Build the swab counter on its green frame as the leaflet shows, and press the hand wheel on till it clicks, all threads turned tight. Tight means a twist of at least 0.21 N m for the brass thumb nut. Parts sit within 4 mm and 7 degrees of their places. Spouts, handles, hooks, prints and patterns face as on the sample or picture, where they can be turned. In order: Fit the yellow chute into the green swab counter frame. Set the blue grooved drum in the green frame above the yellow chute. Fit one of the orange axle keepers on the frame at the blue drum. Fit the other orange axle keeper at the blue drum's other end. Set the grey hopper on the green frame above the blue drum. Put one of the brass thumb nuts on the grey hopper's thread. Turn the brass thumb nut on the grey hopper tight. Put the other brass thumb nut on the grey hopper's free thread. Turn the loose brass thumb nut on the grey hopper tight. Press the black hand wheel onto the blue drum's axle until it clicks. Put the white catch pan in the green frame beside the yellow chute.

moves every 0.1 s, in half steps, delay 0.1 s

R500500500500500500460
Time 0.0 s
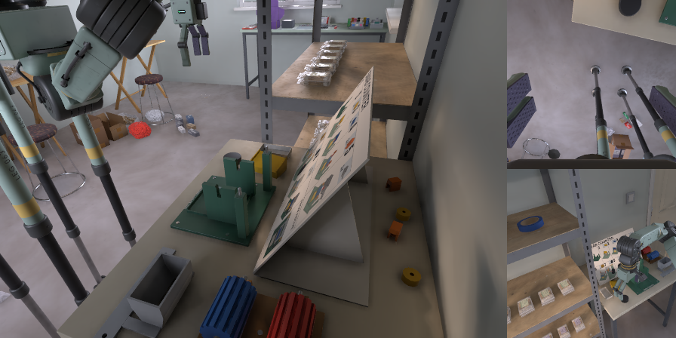C533 R461543457500600500486500401120e455508370

R506504494500500500460
R517510487500500500460
R536526473500504500460
R554544456500512500465
R565560445500518500500
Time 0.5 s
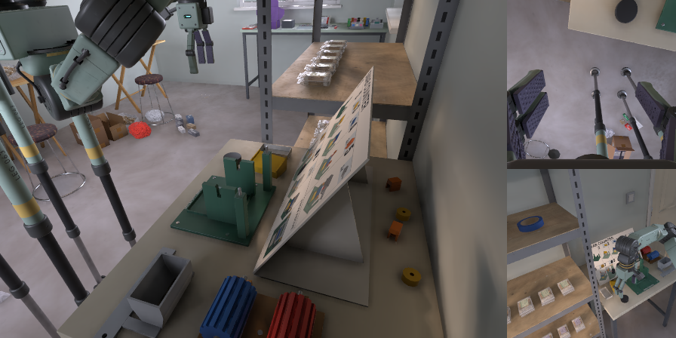C533 R466547453500600500484500401093e455511368

R567566444500520500500
R567568444500522500500
R570572442501524498500
R567570444499522497500
R567570444499522497500
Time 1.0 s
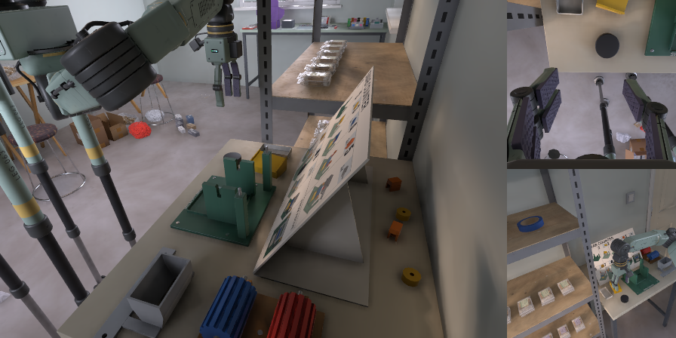C533 R484565438500600500465500406071e452524357

R569572444500524500500
R569572444500524500500
R569572446499522497500
R564572447499518497500
R552560457501512498500
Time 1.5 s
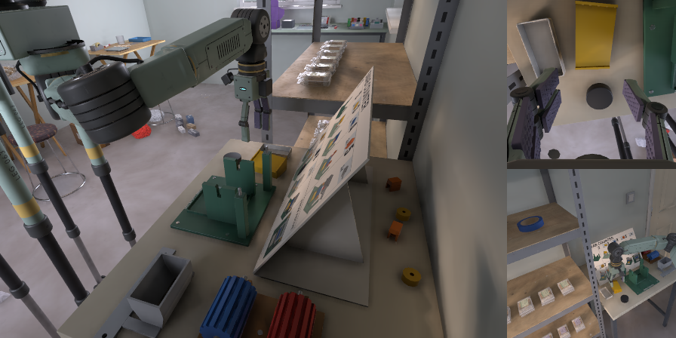C533 R501584423499600500447500415071e449535351

R536546471
R517526487499502497500
R506510496
hold
hold
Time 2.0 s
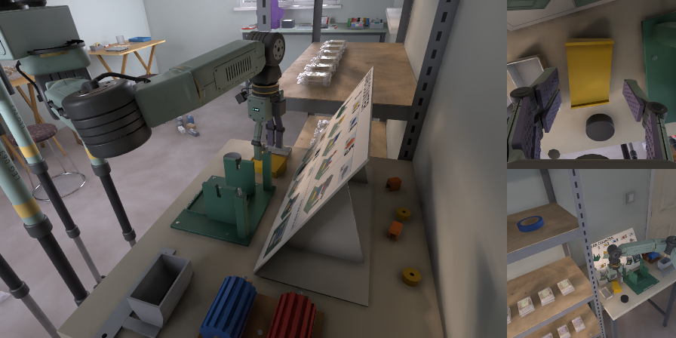C533 R508592418500600500444500417071e449540350

R502510501
R502522501
R502538501
R500544500
R500538500
R500522500
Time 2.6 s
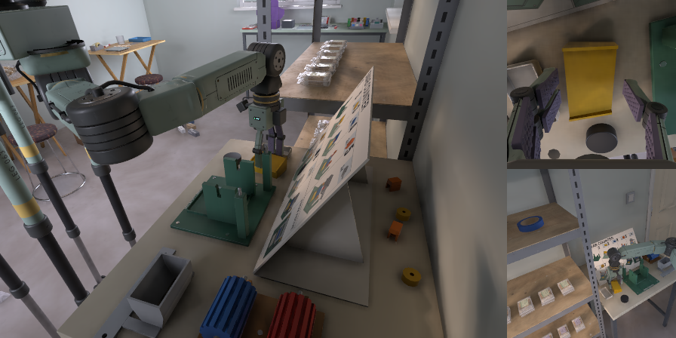C533 R508599418500600500444500417071e449543349

R500510500
R500506500
R500504500
hold
R500500500500500500477
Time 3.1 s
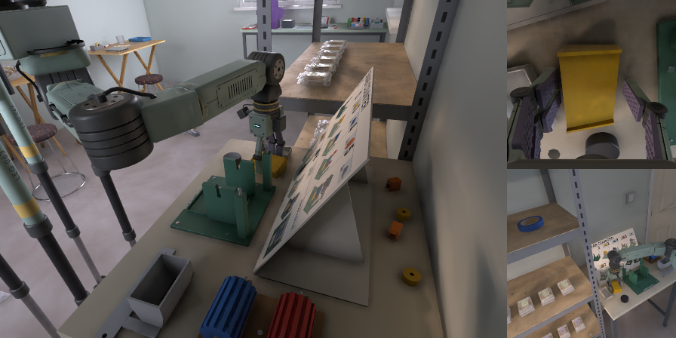C533 R508603418500600500444500417071e449545349

hold
hold
hold
hold
hold
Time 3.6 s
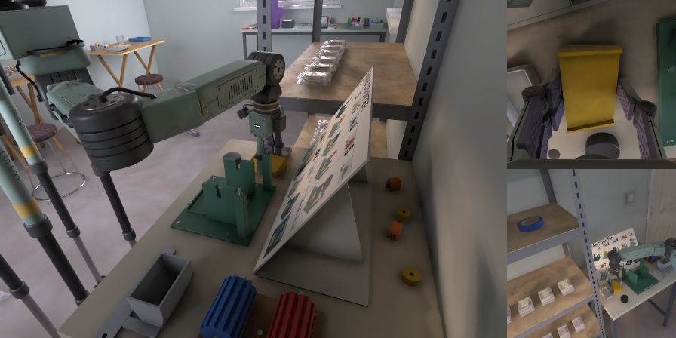C533 R508603418500600500444500417055e449545349

hold
R500500500500500500492
hold
hold
hold
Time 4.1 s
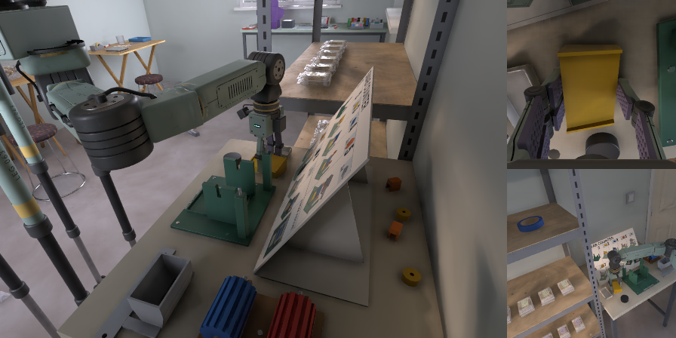C533 R508603418500600500444500417054e449545349

hold
R493486502500502500500
R483468505500506500500
R473440505500522500500
R463420503500540500500
R456410492500554500500
R454416481501560503500
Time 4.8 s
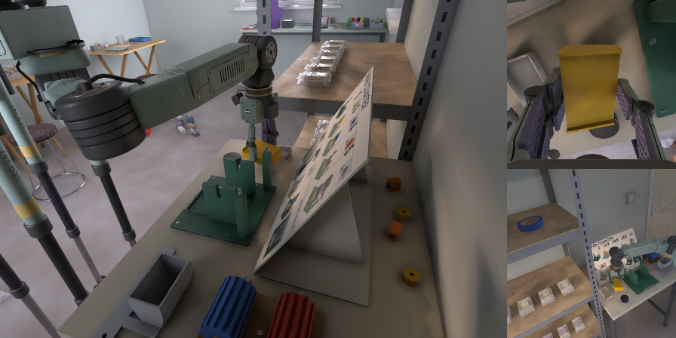C533 R503591419501600500431500427054e447538348

R456422463501564503500
R460432445499564502500
R465448428499564502500
R471466415502564501500
R477482404502566501500
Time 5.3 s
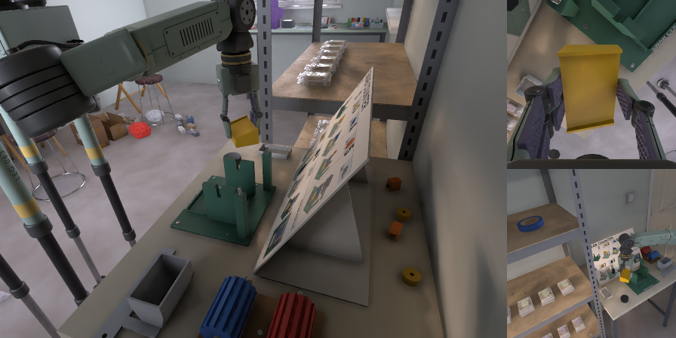C533 R492573408500600500403500474054e432527342

R481494401500564500500
R484508403499558502500
R484518409497550501500
R489526436497530501500
R493528466498512499500
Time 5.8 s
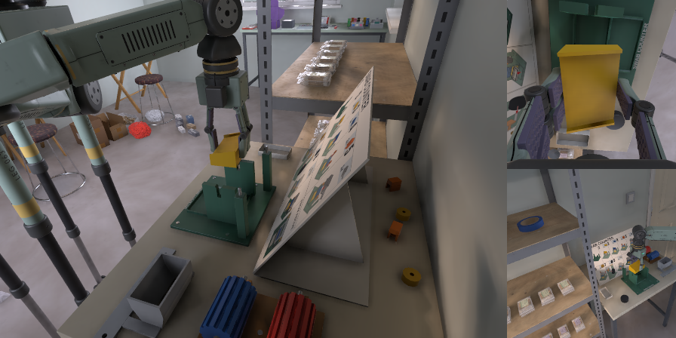C533 R487572383500600501404500528054e412526334

R498520489
hold
R500500500
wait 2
R500502500
R502504501
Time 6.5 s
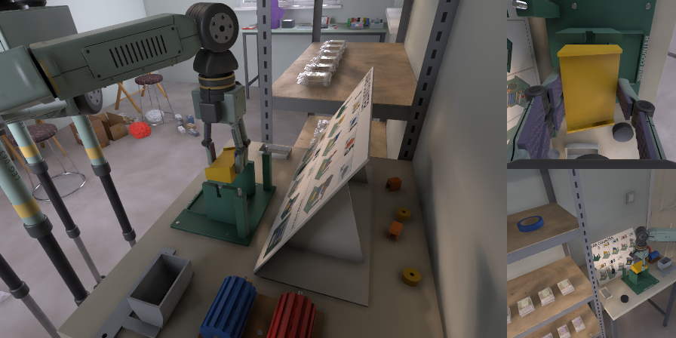C533 R486576378500600500406500533054e409528333

R502508501
R500512500
R500530500
R500546500
R500560500
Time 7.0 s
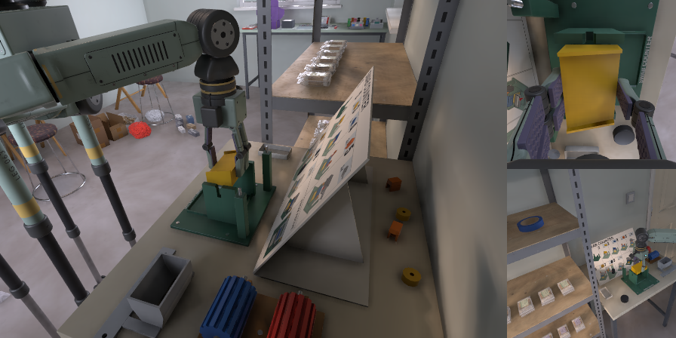C533 R486580379500600500406500533054e409529333

R500564500
R500562500
R500558500
R500544500
R500530500
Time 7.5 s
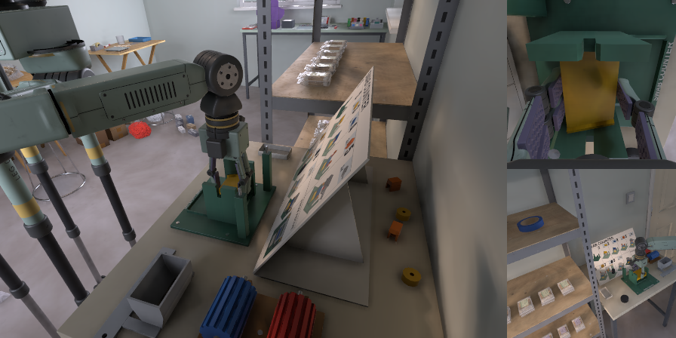C533 R486596378500600500406500533054e409537331

R500518500
R500512500
R500506500
hold
hold
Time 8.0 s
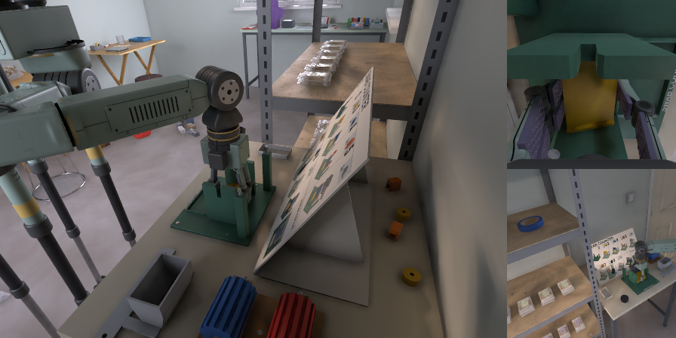C533 R486601378500600500406500533054e409539331

R500502500500500500510
hold
hold
hold
hold
hold
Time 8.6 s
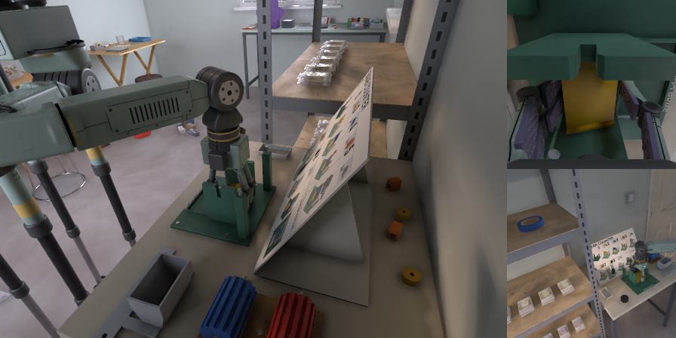C533 R486601379500600500406500533064e409539331

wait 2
R500486500
R500466500500500500505
R500438500
R500416500
R501400498
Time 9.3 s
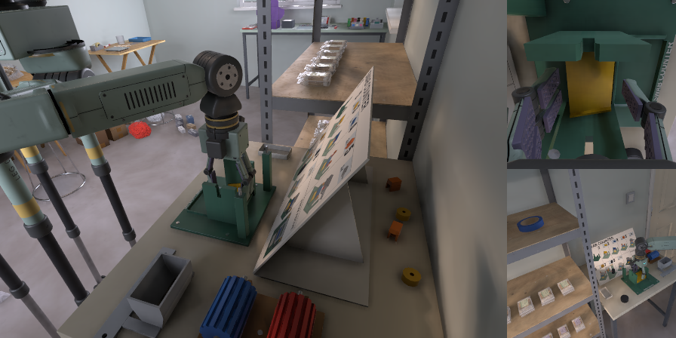C533 R486592379500600500406500533069e409536331

R499398496
R502408482
R505428462
R511452436
R513472417
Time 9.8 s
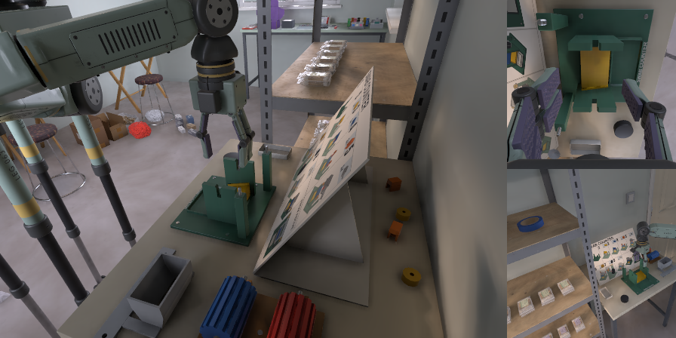C533 R487569373500600500406500533069e408525333

R514488403
R514502399
R514512397e489508496
R514520399e489488502
R512524396e493490502
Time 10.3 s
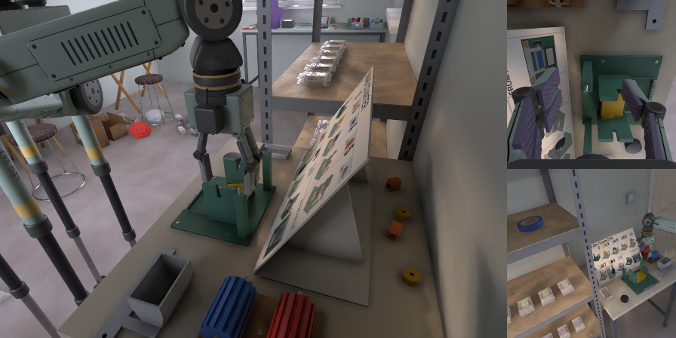C533 R490568347500600501406500533069e404527332

R510528397e499506497
R507536400
R503544405
R497552414
R494556423
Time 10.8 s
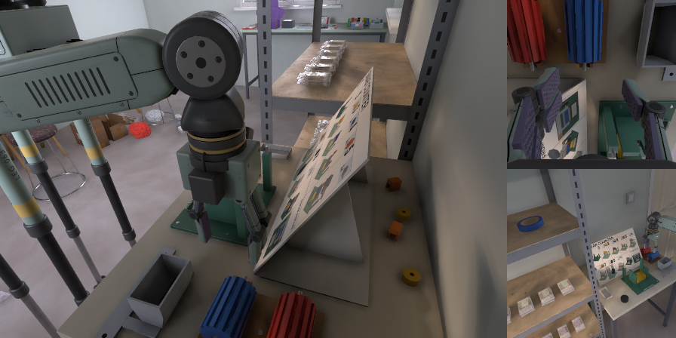C533 R492577321500600501406500533069e403529332

R492548446
R495532468
R497516486
R499506496
hold
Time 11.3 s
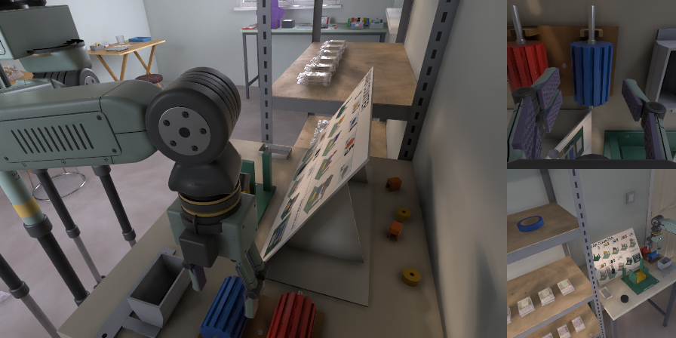C533 R491586311500600500406500533069e403535330

hold
R502512501
R502524501
R500544500
R500554500
R500548500
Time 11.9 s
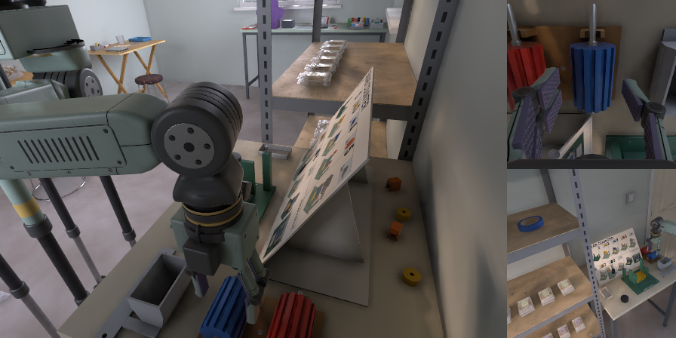C533 R491591311500600500406500533069e403537330

R499532502
R500518500500502500500
R500508500
hold
R500500500
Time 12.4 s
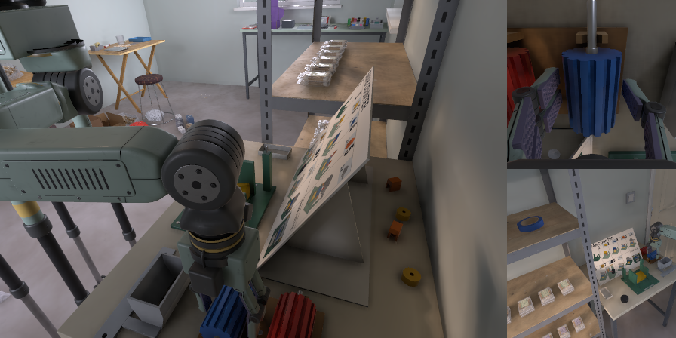C533 R491599311500600500406500534069e402541329

R500500500500500500479
hold
hold
hold
hold
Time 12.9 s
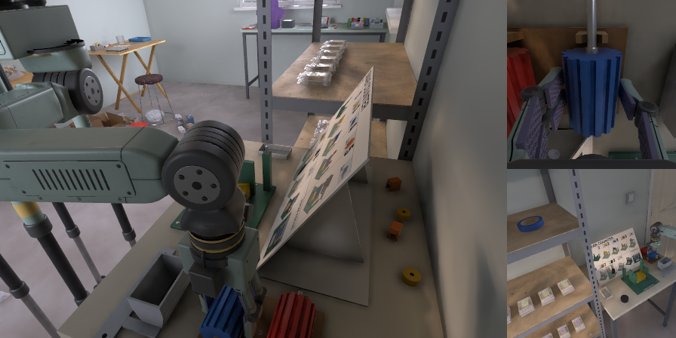C533 R491599311500600500406500534056e402541329

hold
hold
R500500500500500500492
hold
hold
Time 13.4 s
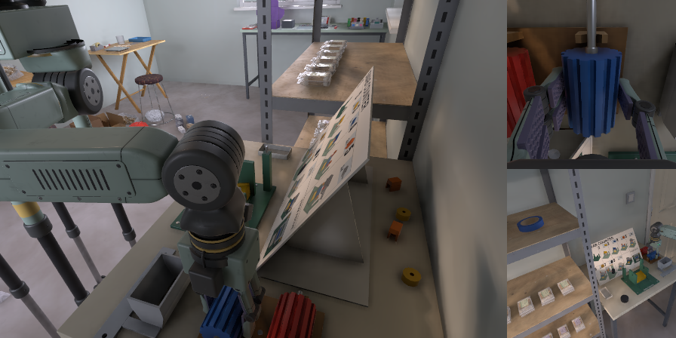C533 R491599311500600500406500534055e402541329

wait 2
R502484501
R502462505
R507432515
R509408529
R511398540
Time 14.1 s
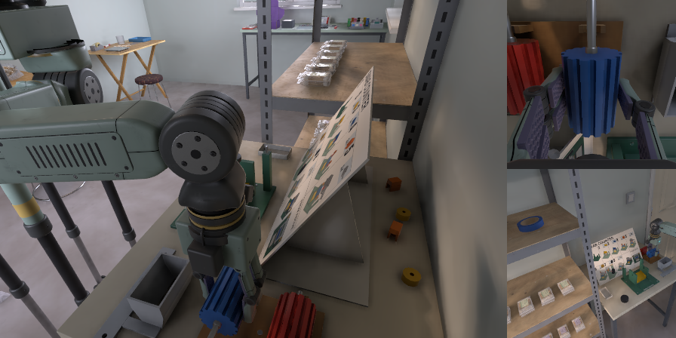C533 R492589313500600500406500534055e403537330

R507404550
R506418566
R501430584
R495448596
R489458607
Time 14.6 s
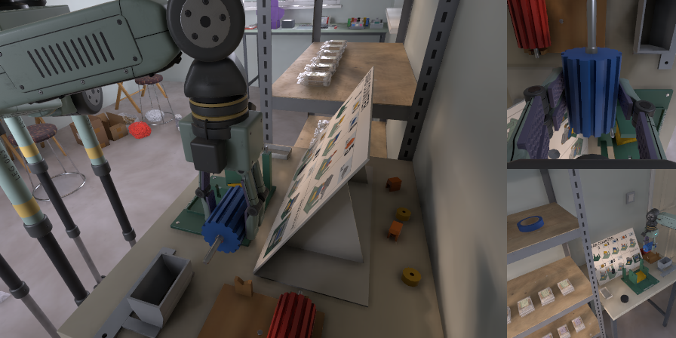C533 R493567330500600499406500534055e405525333

R486472608
R486482610
R485494612
R484502609
R485518605502498501500
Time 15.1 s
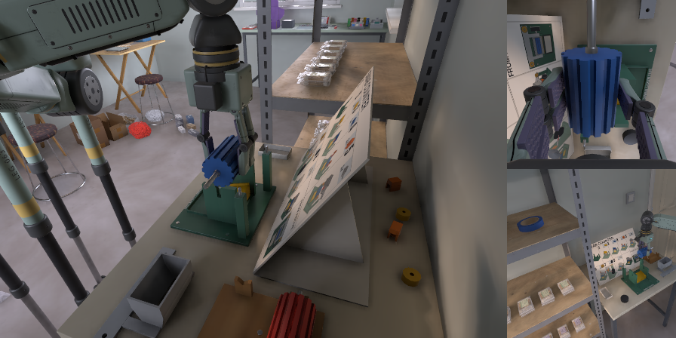C533 R490562356500600499406500534055e404519335

R489538590
R492562569
R493574549
R496566528
R498546512
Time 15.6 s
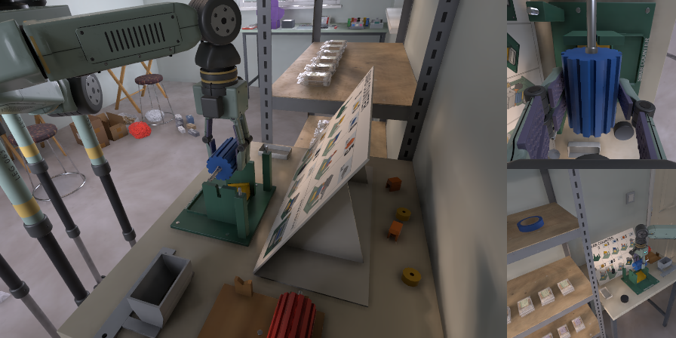C533 R487575378500600499406500533055e408521335

R499524502
hold
hold
hold
R500500500
R500504500
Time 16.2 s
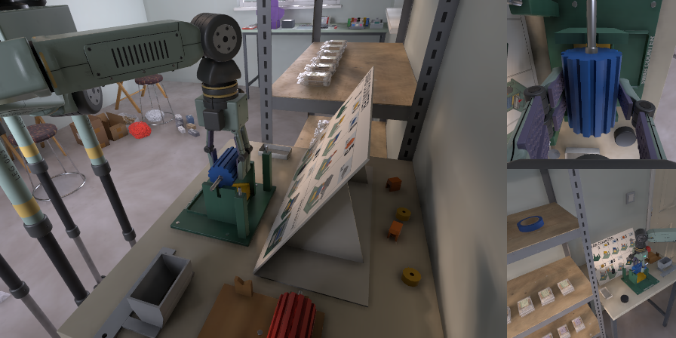C533 R487580379500600500406500533055e408523334

R500508500
R500512500
R500518500
R502524501
R502524501
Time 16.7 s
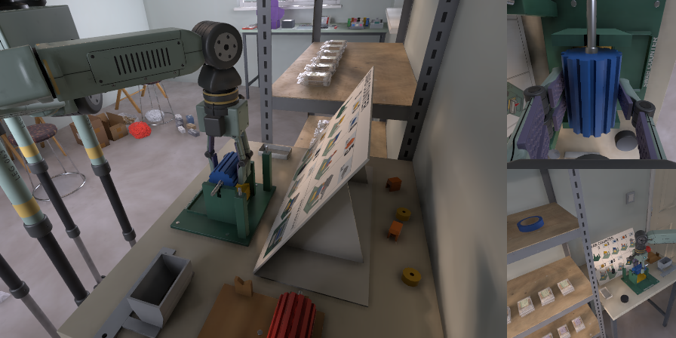C533 R487583378500600500406500533055e408525334

R500522500
R500516500
R500512500
R500506500
hold
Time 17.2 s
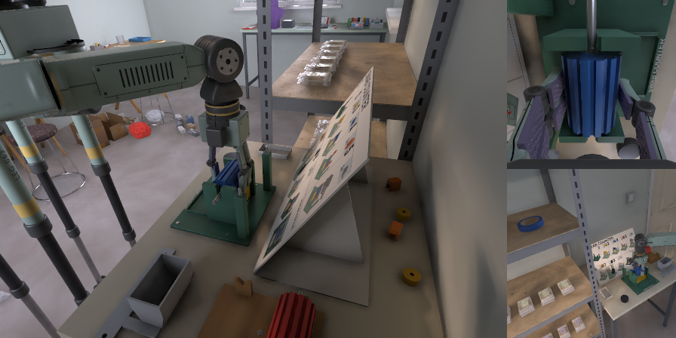C533 R487588379500600500406500533055e409527333

hold
R500500500500500500510
hold
hold
hold
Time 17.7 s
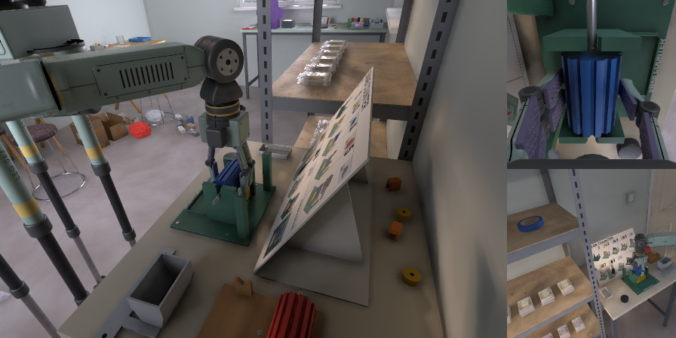C533 R487588379500600500406500533065e409527333

hold
hold
hold
hold
hold
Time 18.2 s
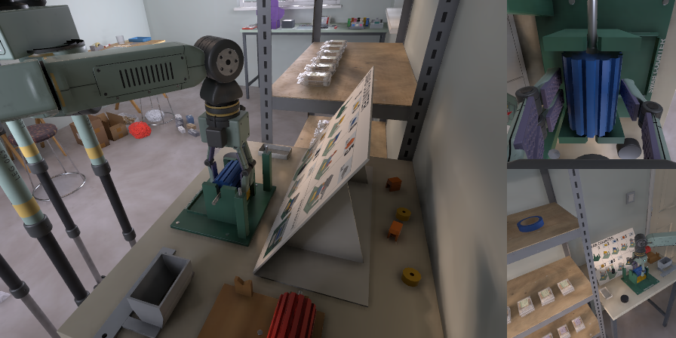C533 R487588379500600500406500533065e409527333

R500486500
R500468500
R500440500
R500418500
R500412500
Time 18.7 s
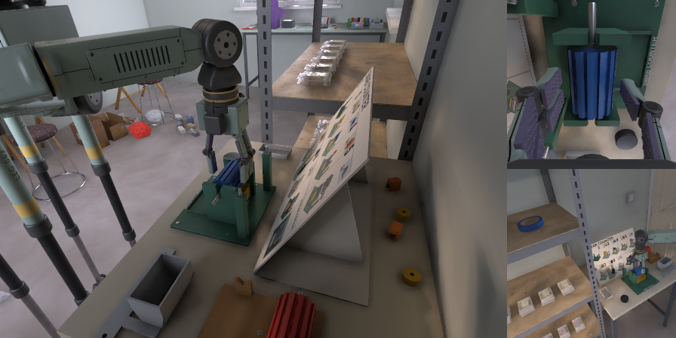C533 R487579379500600500406500533065e408524334

R500424500
R500448500
R500478500
R501494498
hold
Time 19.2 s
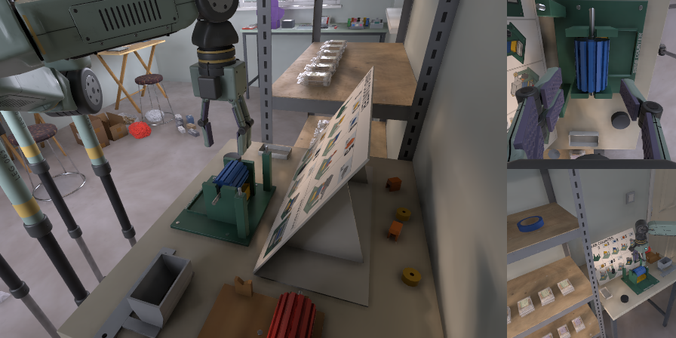C533 R487565378500600500406500533065e408517336

hold
hold
B504498496
B515494485
B530488469
B543482456
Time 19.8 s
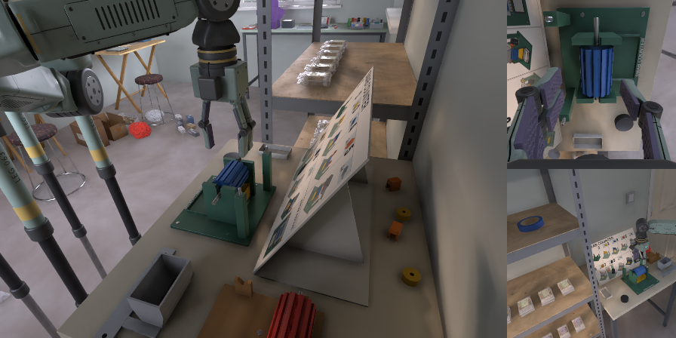C533 R488565375500600499406500535065e409517334

B548479451
R500500500 B548479452
B538484462
B525490474
hold
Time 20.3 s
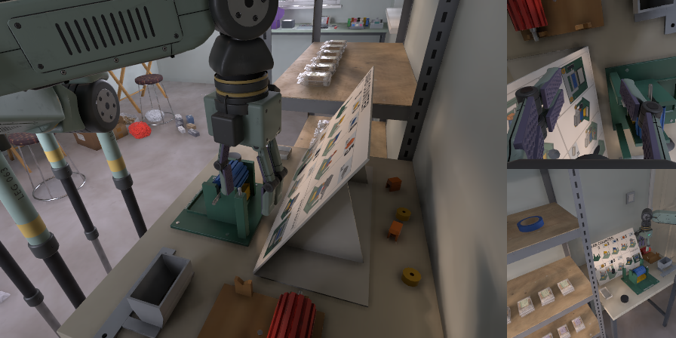C533 R499566337500600500413500549065e414517310

hold
hold
hold
hold
hold
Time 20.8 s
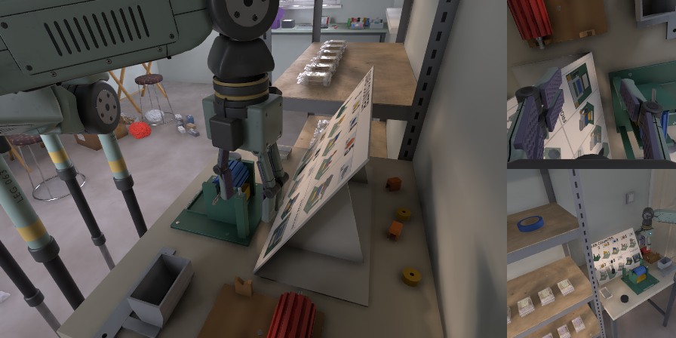C533 R499566334500600500414500551065e414517307

hold
R502482501
R504462506500500500469
R514442526499498497500
R526430550498496495500
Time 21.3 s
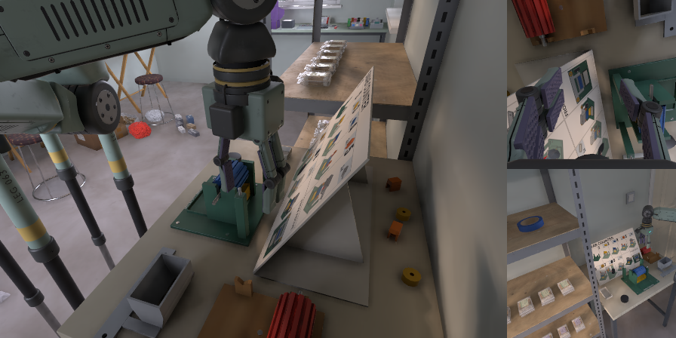C533 R500560334500600500414500551062e414516308

R541436575496494492500
R550450586495492492500e573484516
R552464591495492490500e582496515
R555472595497492490500e579490522
R556474597498492489500e587496525
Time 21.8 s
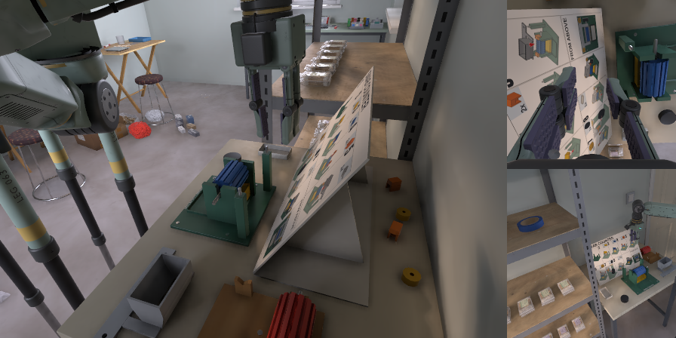C533 R511546355507600496411508545034e429509313

R558476598496492488500e588496532
R559480594496492488500e589502537
R564480594498492487500e591506542
R570478589498492487500e584498550
R573478580498492487500
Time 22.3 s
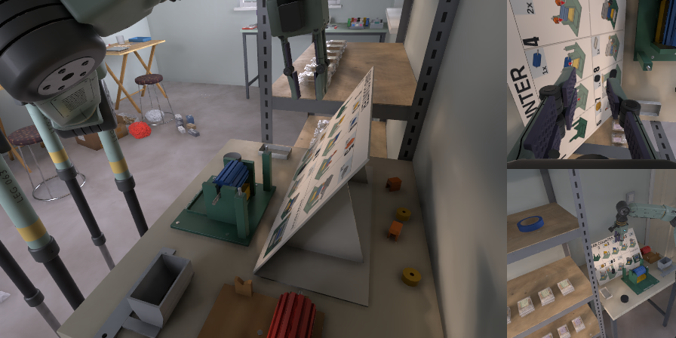C533 R526541378517598494410518539034e453508322

R583474575498494487500e577498562
R590474563500494489500e581512564
R599478544e572512565
R606480530502498494500
R604490512503500499500
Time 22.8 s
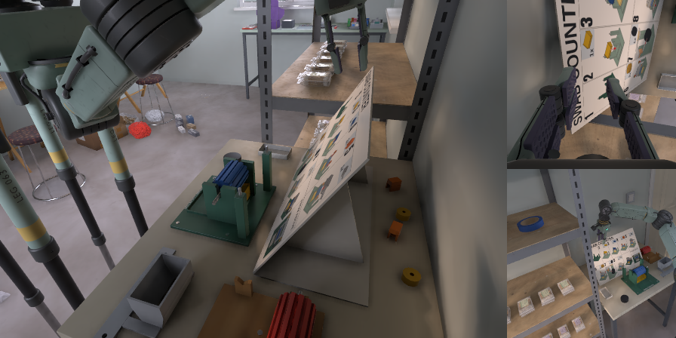C533 R548534396525597495409526534034e474508339

R597502497501500503500
R588526487502500507500
R573546482501500509500
R554564479500496513500
R541576481500492513500
